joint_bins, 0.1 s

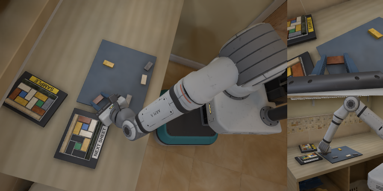R joints -26 45 108 -90 50 -34, 654 98 30, 60 -57 -57, -69 -73 0, 44. Torso joints 499. Camera 592 313 733, -16 -32 -94, -99 1 16

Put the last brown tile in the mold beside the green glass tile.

128 126 128 130 128 126 93 128
